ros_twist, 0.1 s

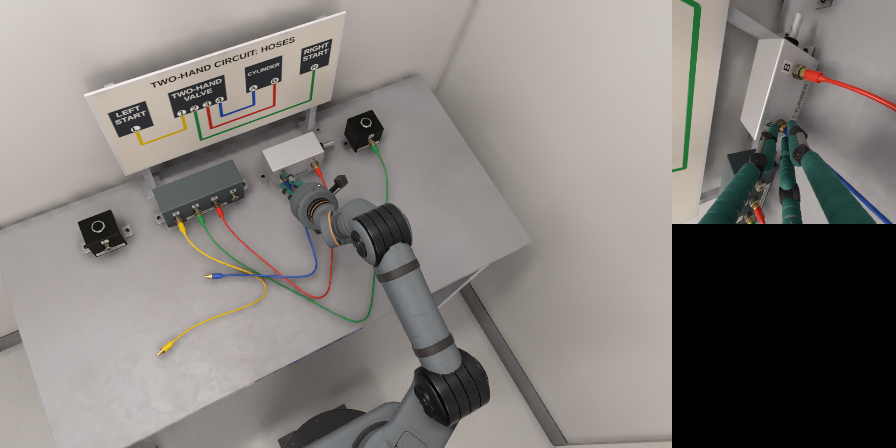R 748 -135 59, 77 1 -64, -30 -87 -38, 17. Camera 175 185 1326, 30 -27 -91, -46 -88 11

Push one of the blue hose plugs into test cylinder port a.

twist: {linear: {x: -0.004, y: -0.001, z: -0.001}, angular: {x: 0.00, y: 0.00, z: 0.00}}
gripper: {position: 0.028}
